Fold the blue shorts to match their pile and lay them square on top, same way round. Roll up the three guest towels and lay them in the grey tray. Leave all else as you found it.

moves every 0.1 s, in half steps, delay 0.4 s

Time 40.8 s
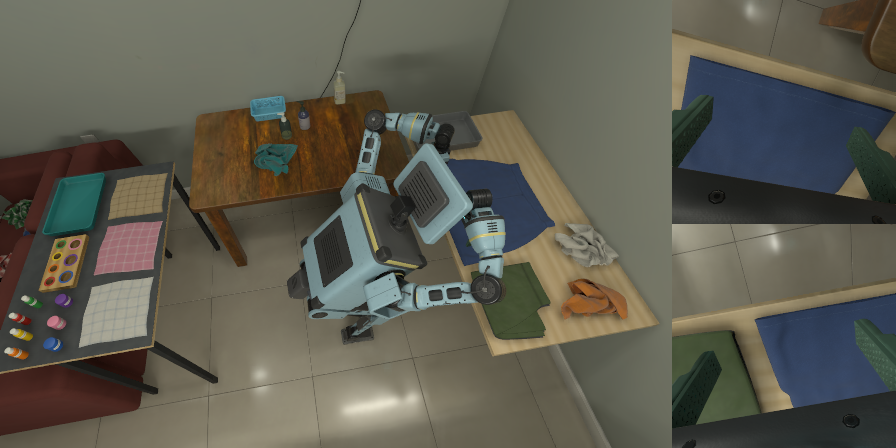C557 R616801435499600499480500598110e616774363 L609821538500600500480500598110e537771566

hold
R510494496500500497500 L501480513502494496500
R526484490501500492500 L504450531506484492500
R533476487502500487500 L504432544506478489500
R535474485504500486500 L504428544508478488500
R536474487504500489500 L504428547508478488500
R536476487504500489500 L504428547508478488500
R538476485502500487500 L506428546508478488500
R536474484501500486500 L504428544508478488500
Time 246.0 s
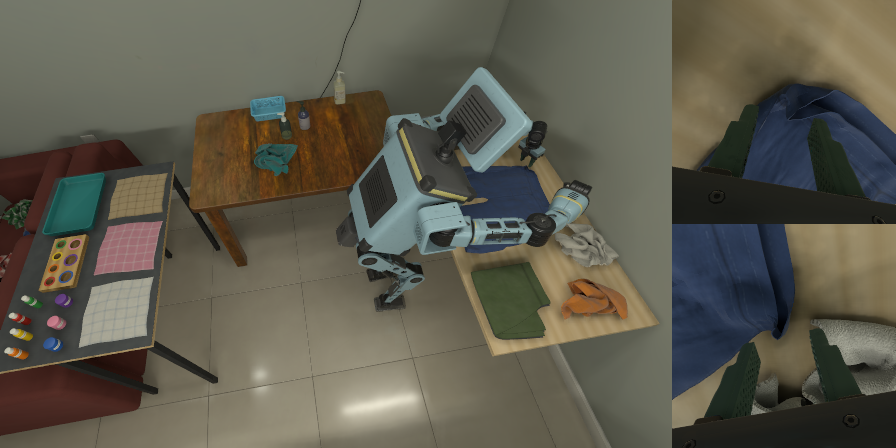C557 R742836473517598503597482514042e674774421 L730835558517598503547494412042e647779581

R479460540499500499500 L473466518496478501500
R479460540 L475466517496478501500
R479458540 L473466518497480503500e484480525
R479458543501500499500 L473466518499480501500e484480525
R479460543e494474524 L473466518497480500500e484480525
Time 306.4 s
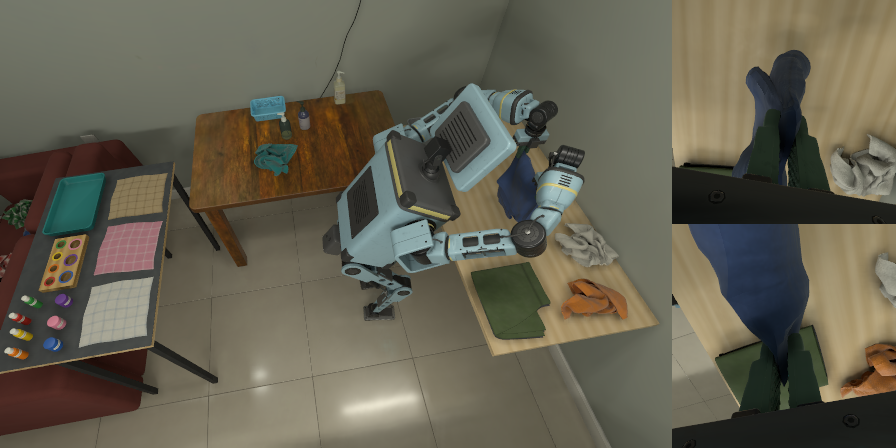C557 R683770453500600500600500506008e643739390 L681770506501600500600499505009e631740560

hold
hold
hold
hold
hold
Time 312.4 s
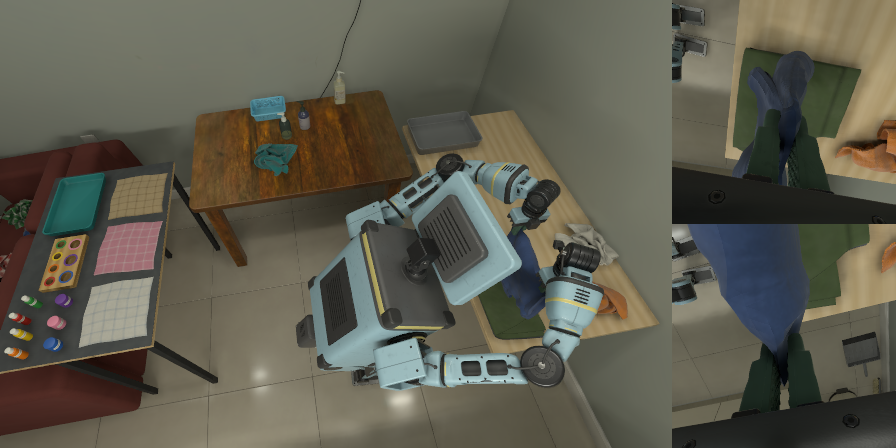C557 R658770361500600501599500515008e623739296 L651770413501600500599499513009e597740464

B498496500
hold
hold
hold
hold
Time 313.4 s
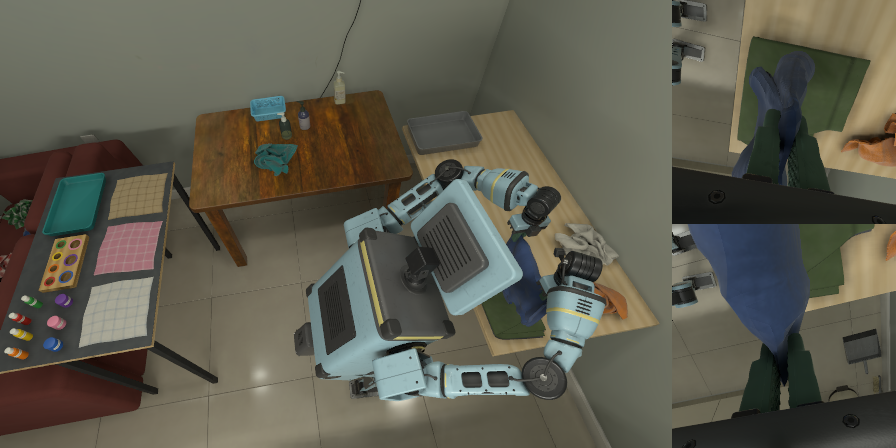C557 R656770355500600500599500515008e622739289 L649770408501600500599499514009e595740457

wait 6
R511500501500500497500 L510500502500500497500
R522500504500500494500 L522500504500500494500
R528500505500500494500 L528500505500500494500
R531500505502500493500 L528500505502500493500
R531500505502500493500 L529500506502498493500
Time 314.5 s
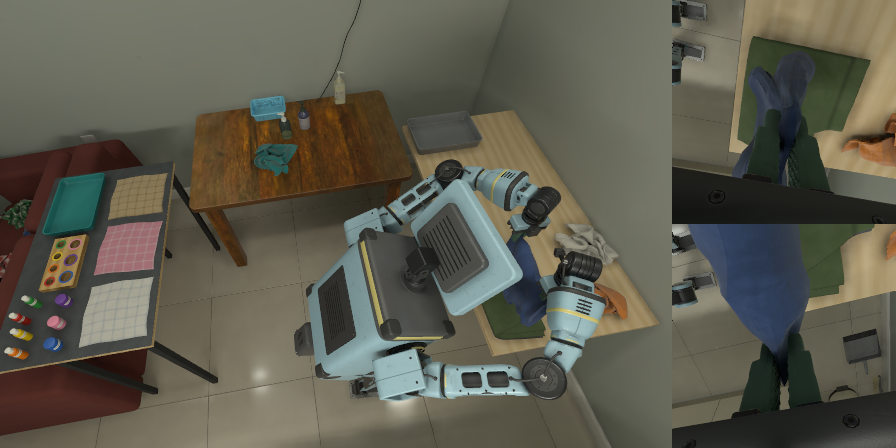C557 R656770355500600500599500515008e622739289 L649770408501600500599499514009e595740457

R531500505501500492500 L531498505502498493500
R532500506501500492500 L532500506501500492500
R535500506501500492500 L532500506502500490500
R535500506502500490500 L535500506502500490500
R537500505502500490500 L535500506502500490500
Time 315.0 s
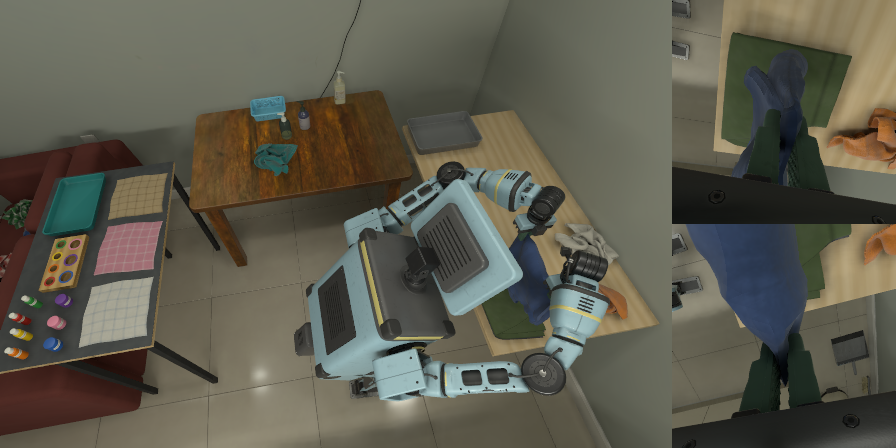C557 R664771356506600502599494515008e622740292 L656770409506600501599494514008e596741454

R537500505502500490500 L535500506502500490500
R538500507501500489500 L538500507502500490500e502494485
R538500507501500489500 L538500507501498489500e504496486
R538502507502500490500 L538498507502498487500
R539502505502500490500 L538502507504500489500
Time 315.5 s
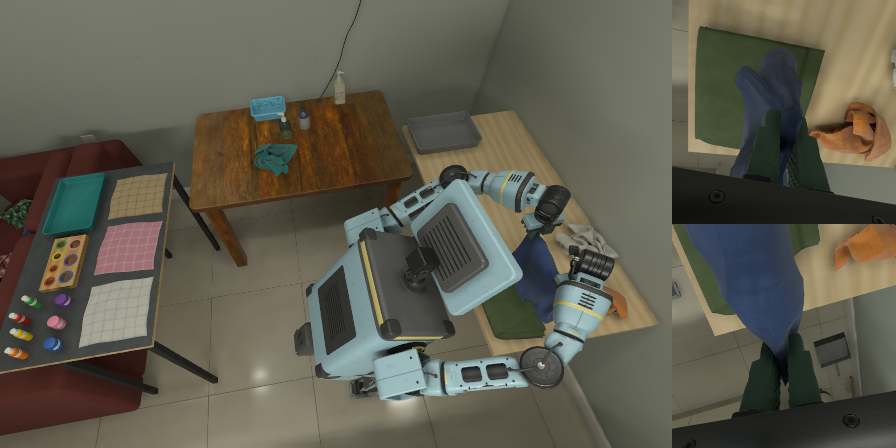C557 R675771358515599503598485515008e623741297 L667770411515599503598485514008e599742450

R539502505502500487500 L538502507502500490500
R538502507502500487500 L538502507501500489500
R538502507502500487500 L539502508502500487500
R542508508502500487500 L542508508502500487500
R545514508502500487500 L543514507502500487500
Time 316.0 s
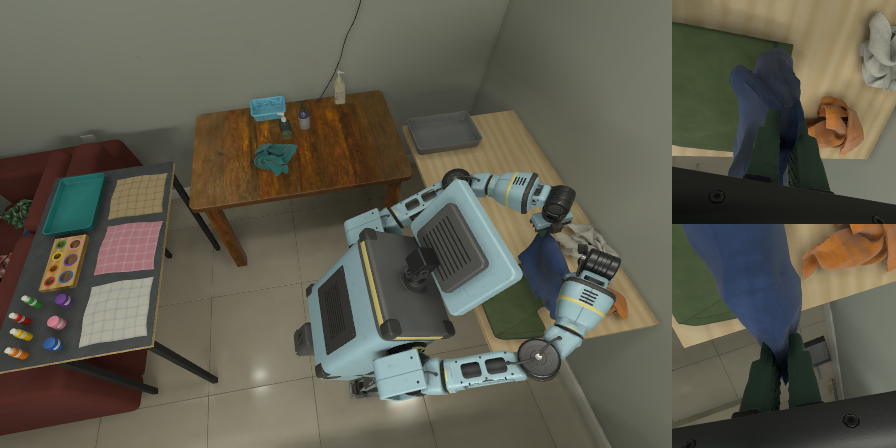C557 R684771360523597504596476514008e623742301 L676771412524597504596476514008e600742446

R543522507501500486500 L543520507504500486500
R539526505501500486500 L539526508502500485500
R528528505502500487500 L527530506501500486500
R515530502502500487500 L514530504502498487500e497508524
R500534500501500489500 L501534499502500490500
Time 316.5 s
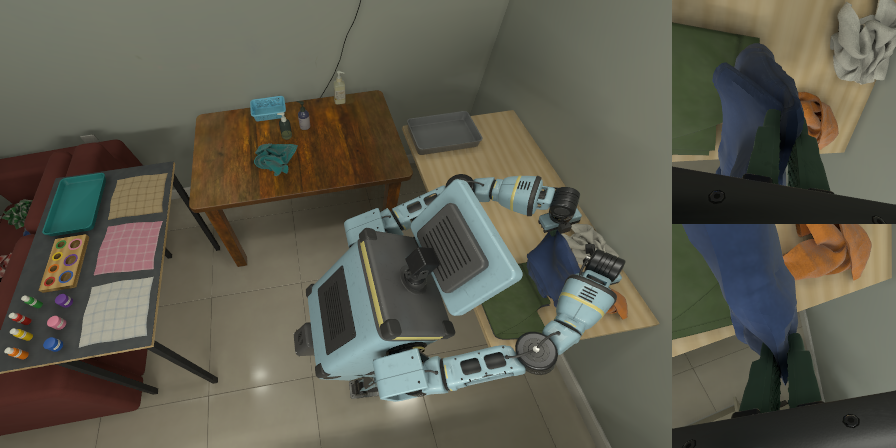C557 R696774362534594506593465514008e624744306 L688773414534594506593466514008e602745442

R489536496502500490500 L490536498502500490500
R483534496502500493500 L482534497501500492500
R478526496502500493500 L478526496501500492500
R472522495502500493500 L472522495502500493500
R468518494500500494500 L468520494500500494500
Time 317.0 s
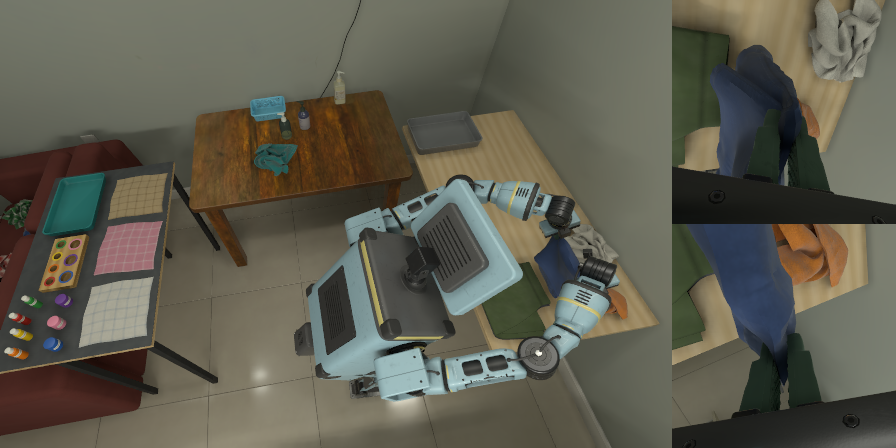C557 R702782363545589507588454513008e626748302 L694781415545589508588455513008e603749447

R468516494500500494500e495494467 L468516494500500494500
R468516497500500494500e495492473 L469516495502500496500
R469518495502500496500 L469518495502500496500
R472520495502500496500 L472520495500500497500e487496519
R476520494 L476520497500500497500e489498518
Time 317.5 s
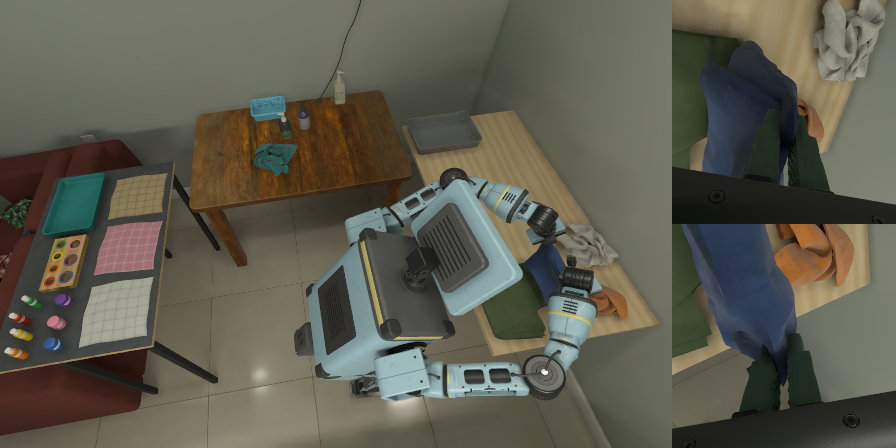C557 R695790361551586509585448513008e627750291 L687789414551585509584448513008e599751457

R478520496500500497500 L476518494499500496500
R480518496500500497500 L478520496500500497500
R479520497500500497500 L480520496500500497500
R480518496500500497500 L483518496500500497500
R483518496500500497500 L482516497500500497500
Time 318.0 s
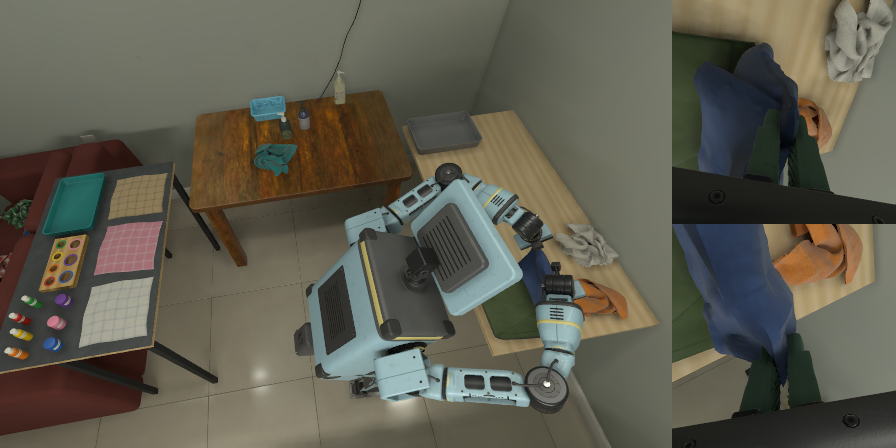C557 R687795360555583510582445512008e625750284 L679794413554583510582445512008e596751463

R485516498 L485516498
R485514498500500497500 L486516496501500499500
hold
R497502500 L497502500
hold
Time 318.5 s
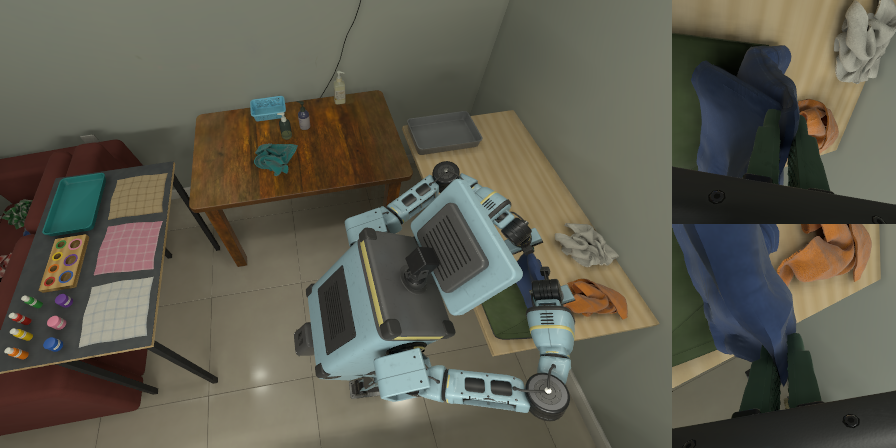C557 R682800359557582510581442512008e625751280 L674799412557582510581442512008e594753467

hold
hold
hold
hold
hold
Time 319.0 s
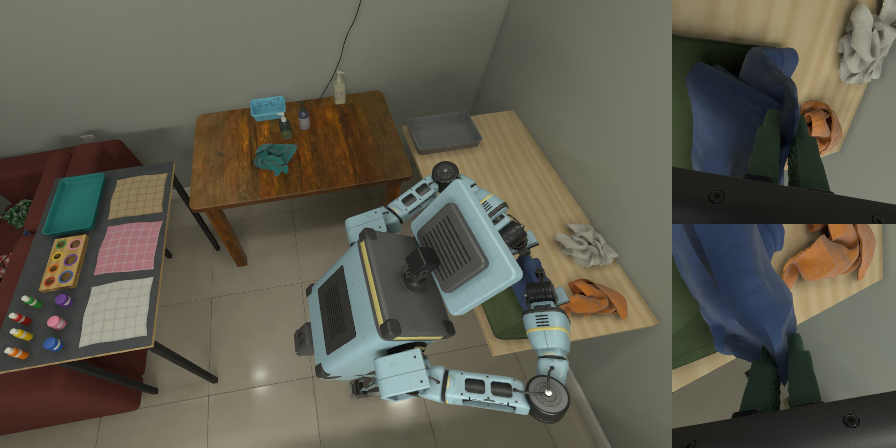C557 R680802359558581510580441512008e625752279 L672802411557581510580442512008e594754468

hold
hold
hold
hold
hold
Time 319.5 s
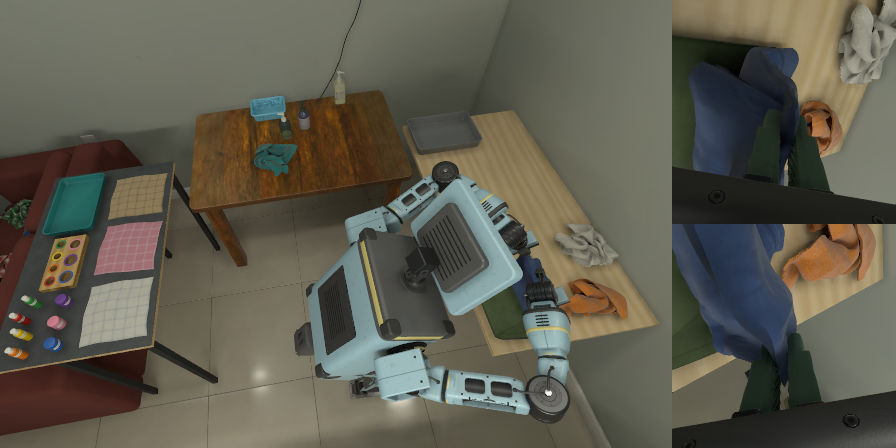C557 R680802359558581510580441512008e625752279 L672802411557581510580442512008e594754468

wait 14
R511500501501500499500 L510498502500500497500
R521500503500500497500 L521500506500500494500
R525502504500500497500 L524502506
R525502504502500496500 L524502506502500496500
R522502504502500496500 L522502504502500496500
R520504504502500496500 L521504503500502494500
R515508502500500494500 L517508504500500494500
R513512502500500494500 L511512504500500494500e503504497
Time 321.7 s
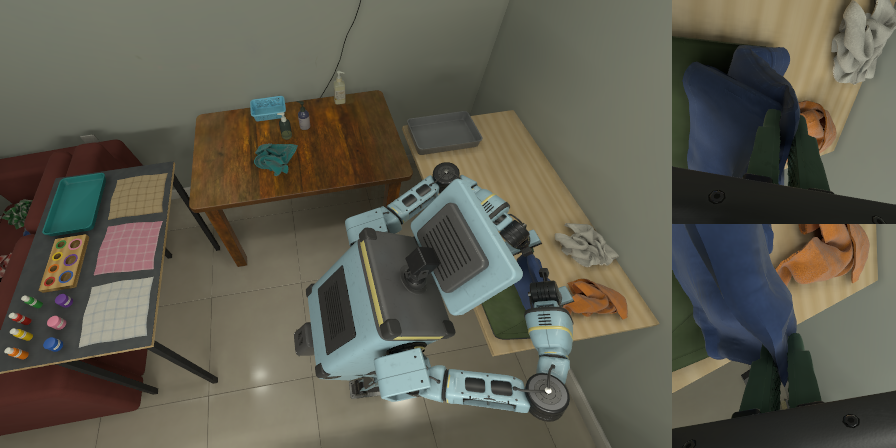C557 R684803360559580510579440511008e626753280 L676802413559580511579440512008e595755467

R508520501500500494500 L508518501502500493500e503504497
R506526500502500493500 L506524500502500493500e503510500
R497522500 L496524498500500494500
R487516498502500496500 L487518498
R476512497 L478512496500500497500
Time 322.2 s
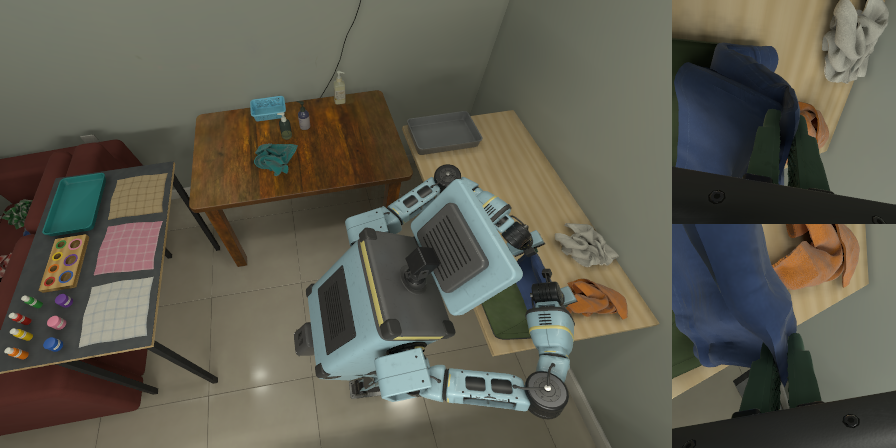C557 R689806360563577511576436511008e627756282 L681805413564576511575435511008e596757466

R469512495500500497500 L469512495502500496500
R468512494499500496500e495494486 L466512495
R468512494 L469512495500500497500
R472512495500500497500 L472512495500500497500
R475514496 L475514496500500497500
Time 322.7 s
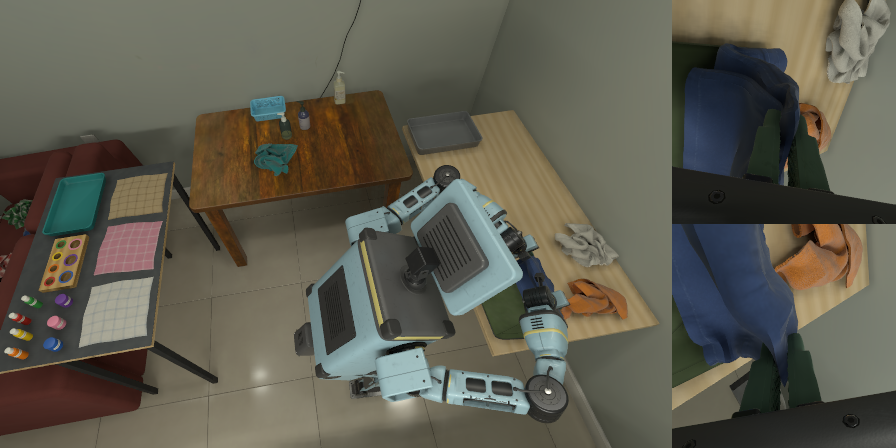C557 R686810360566574512574433510008e627758280 L678810413566574512573433510008e596759467

R476514494 L478514496
R478514496501500499500 L478514496
R479514497 L478514496500500497500
R480512496500500497500 L480514496e499500501
R482512497 L483512496
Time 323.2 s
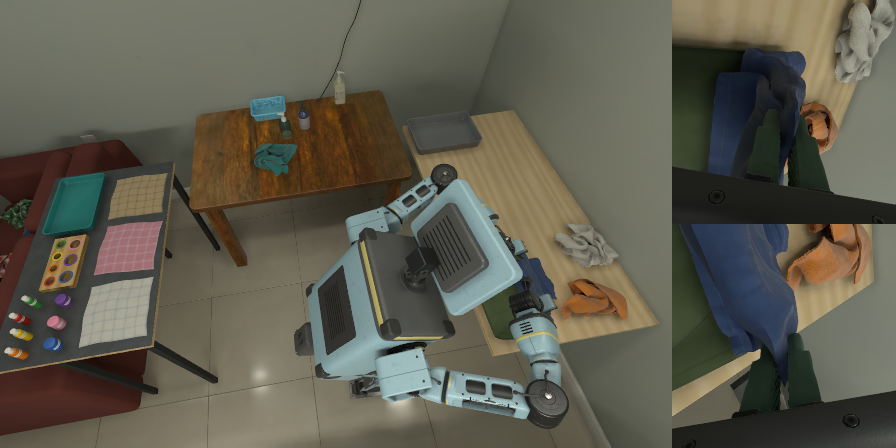C557 R678814359568573512572431510008e626758277 L670813411568572512571431510008e594760470

R483512496 L483510496501500499500
R485510498 L485510498
R487510498500500497500 L487510498499500499500
L494506500
hold
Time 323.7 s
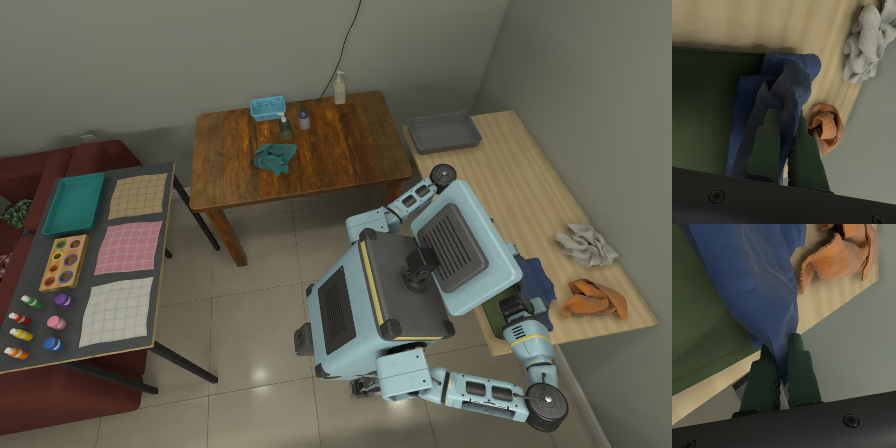C557 R672817357569571513571430510008e626760275 L664817410569571512570430510008e593761471

hold
hold
hold
hold
hold
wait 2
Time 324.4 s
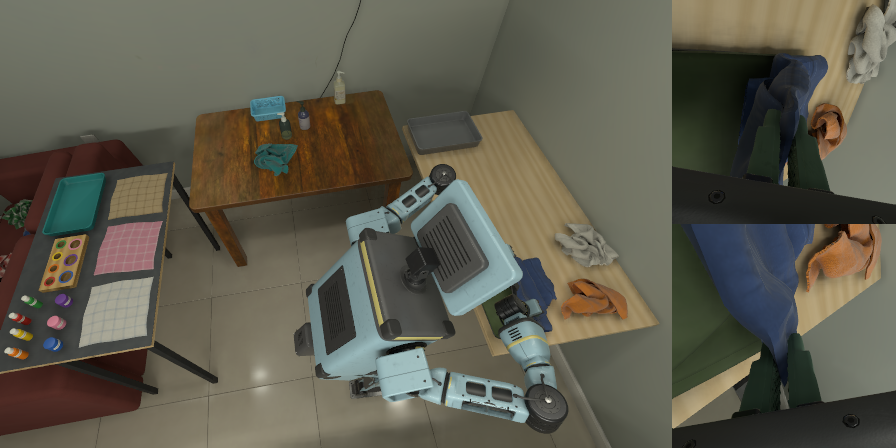C557 R670819357570571513570429510008e626761275 L662818410570571512570429510008e593762472

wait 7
R500498500
R504492502 L504492502
R510484502e498484507 L510482502
R513478502500500503500e497480505 L513478502501500501500
R514476504 L515478502
R515478502500500503500 L515478502500500503500
R518474503 L518472503
R518474503499500501500 L518472503
R520472504 L520472501500500503500
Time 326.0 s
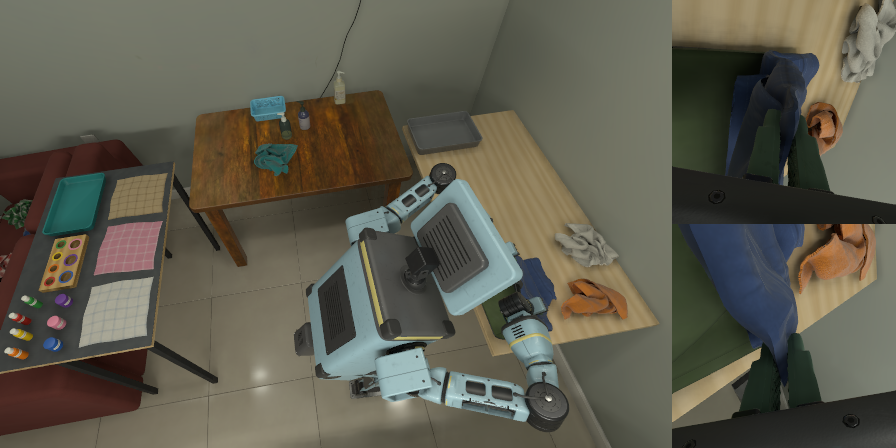C557 R672816357569572513571430510008e626758275 L664815410569571512570430510008e593760472

R522470504500500503500 L521470503
R524470503 L522470504
R524470503 L524470506500500503500
R524468503500500503500 L524468506e502484490
R525468504 L525468504e502480487
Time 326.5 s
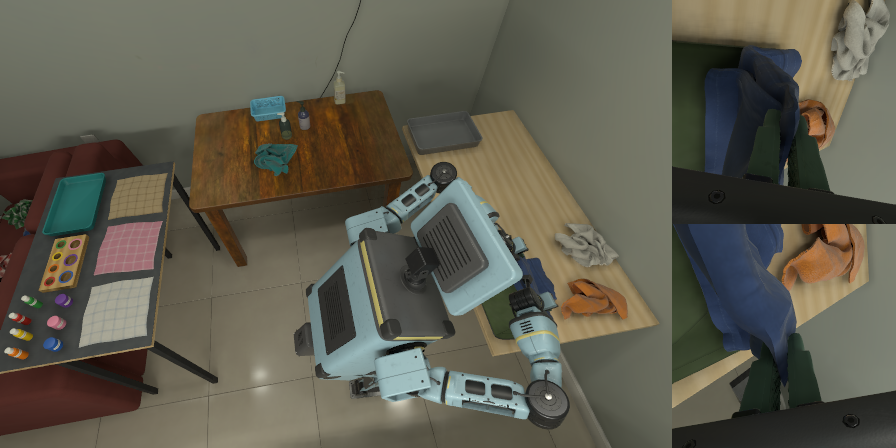C557 R678808359567573512573432511008e625755277 L670807411567573512572432510008e593757470

R525468504500500503500 L525468504499500501500
R525466504 L525466504500500503500
R525464504499500501500 L528464505500500503500
R525466504500500503500 L527464503500500503500
R528464505500500503500 L527464506500500503500
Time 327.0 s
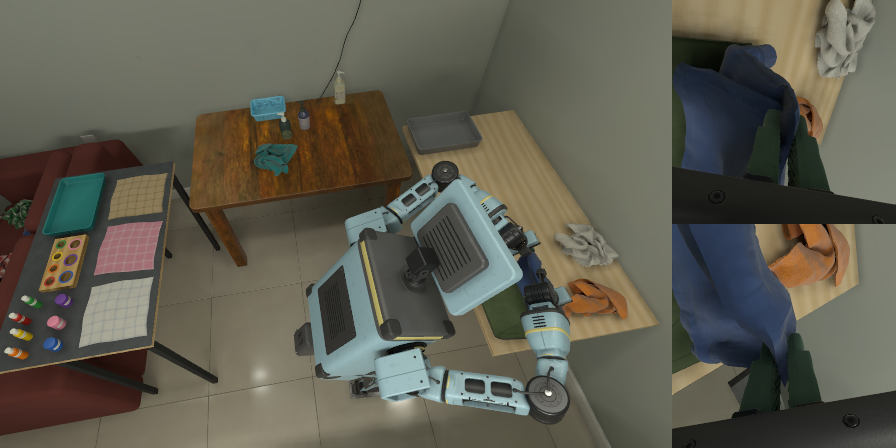C557 R684800360565575512574434511008e625752279 L676799412566574512573433510008e594754468

R530466503500500503500 L527466506
R528468505500500503500 L528468505499500501500
R528470505 L528470505500500503500
R528474505499500501500 L528472505500500503500
R528478505 L529476506
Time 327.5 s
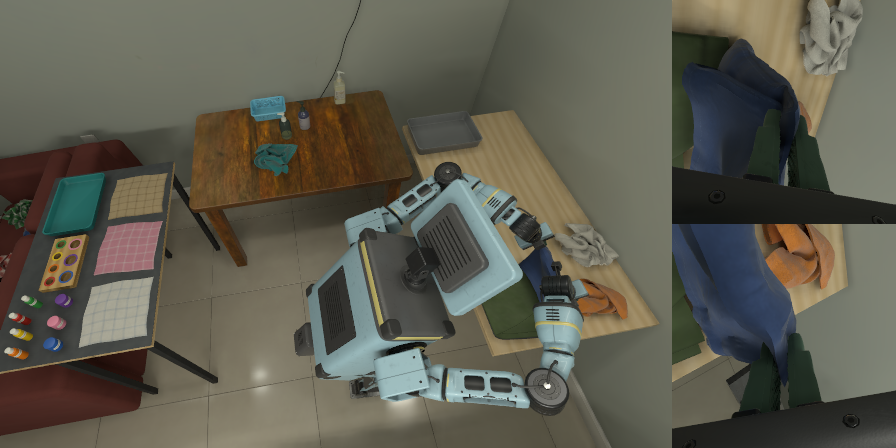C557 R693790361563577512576436511008e625749284 L685789414563576511576436510008e596750463

R528480505500500503500 L529480506500500503500
R530484503 L529486506
R531488505500500503500 L528488505
R531490505 L528488505499498501500
R528490505499500501500 L528488505
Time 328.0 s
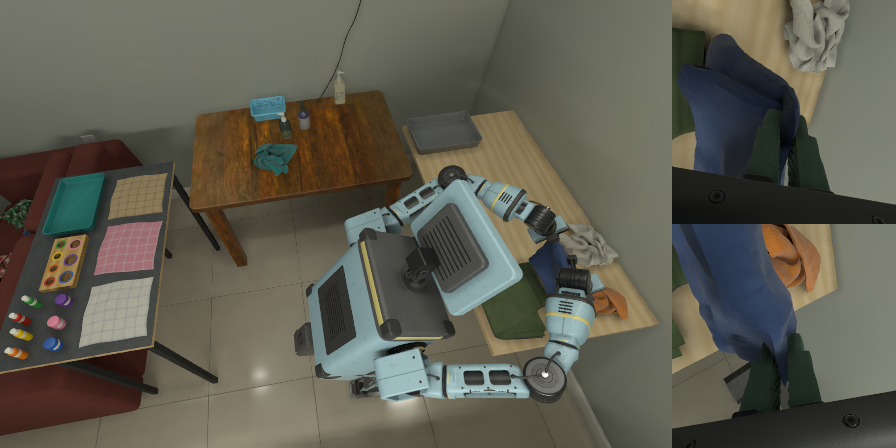C557 R701783363561579511578438511008e626748291 L693782415561579511578438511008e599749456

R527492503499500501500 L528492505501500501500
R525494504 L527492506501500501500
R525494504500500503500 L525494504
R522494504 L522496504499500501500
R513498502 L513498502
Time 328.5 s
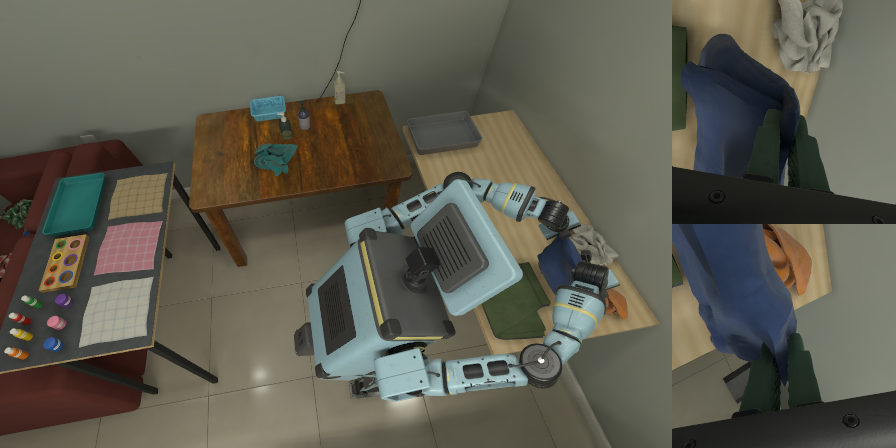C557 R708780364559580511579440512008e626749299 L700779416559580511579440512008e602750450

hold
R500498500
hold
hold
hold
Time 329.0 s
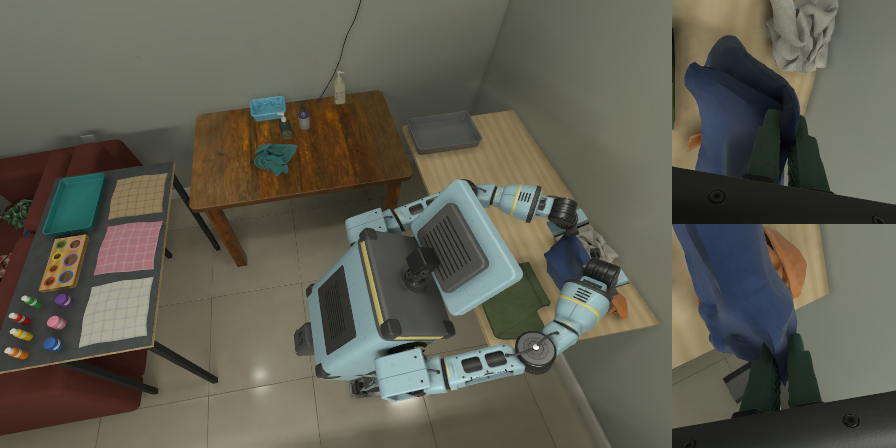C557 R714780365558581511580442512008e626750307 L705779417558581510580441512008e605751443

L500498500
hold
hold
hold
hold
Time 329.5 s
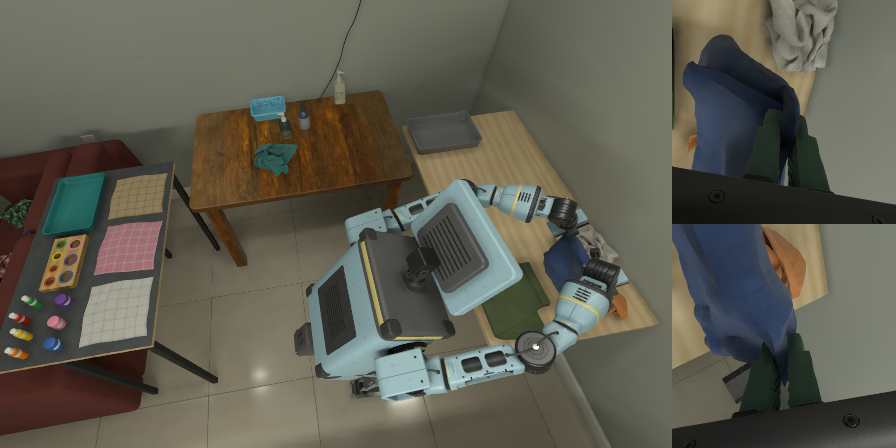C557 R714779365558581511580441512008e626750308 L705779417558581510580441512008e605751443

hold
hold
hold
hold
hold
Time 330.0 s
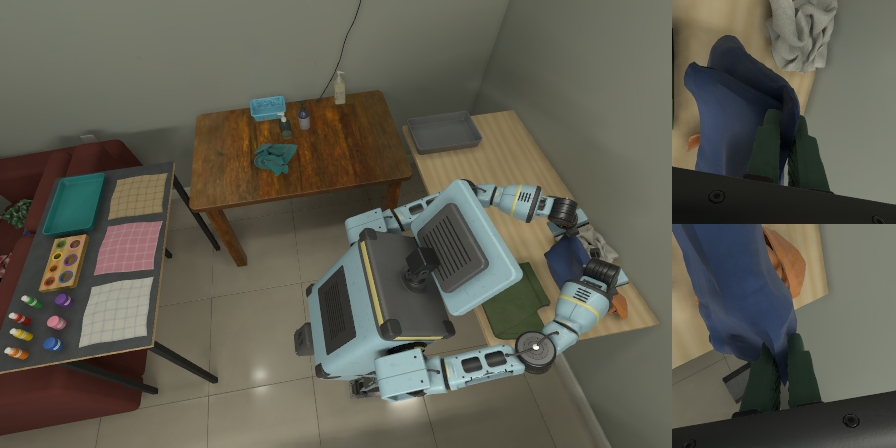C557 R714779365558581511580441512008e626750307 L705778417558581510580441512008e605751443

hold
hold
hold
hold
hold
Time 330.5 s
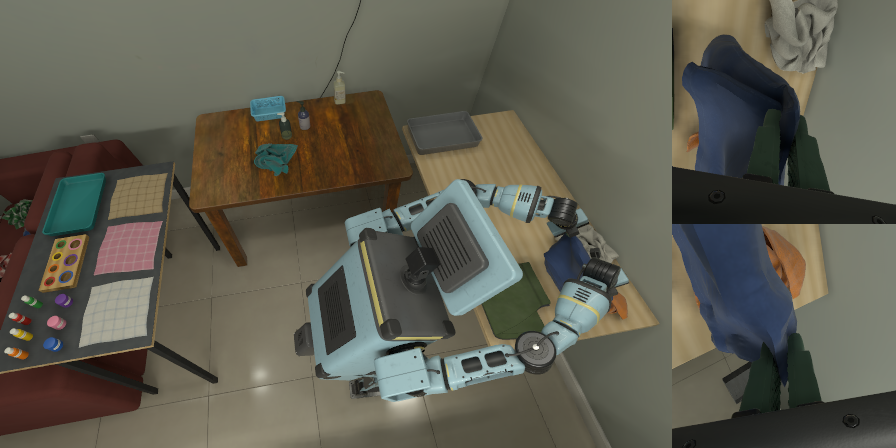C557 R714779365558581511580441512008e626750307 L705778417558581510580441512008e605751443

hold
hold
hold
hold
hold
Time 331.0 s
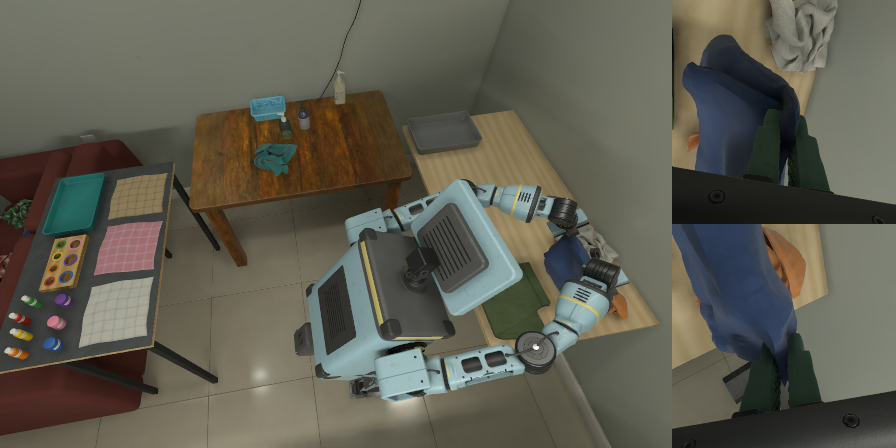C557 R714779365558581511580441512008e626750307 L705778417558581510580441512008e605751443

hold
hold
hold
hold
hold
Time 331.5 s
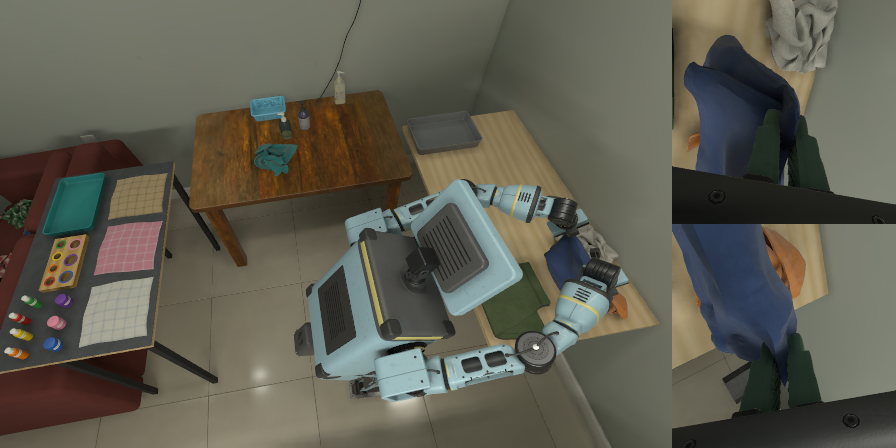C557 R714779365558581511580441512008e626750307 L705778417558581510580441512008e605751443

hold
R500508500 L500506500e497496503
R500516500500502497500 L499514501501500499500
R499518499 L499518501
R499518499500500497500 L501520501500500497500
R500518500 L501520501
